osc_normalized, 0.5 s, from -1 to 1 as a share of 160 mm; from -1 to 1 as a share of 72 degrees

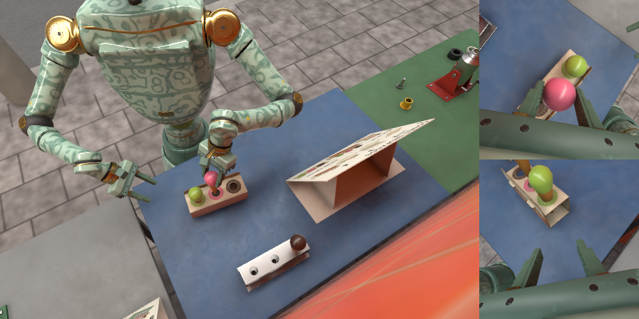R 450 -34 113, 12 66 -74, 98 -18 0, 55. L 447 183 180, 29 -26 -92, -66 -75 1, 47. Base. Camera 857 287 980, -51 -2 -86, 3 100 -3

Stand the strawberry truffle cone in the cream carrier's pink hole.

[0.000, 0.000, 0.000, 0.000, 0.000, 0.000, 0.00, 0.003, 0.000, -0.296, 0.011, 0.015, 0.001, 0.16, 0.000, 0.000, 0.000]
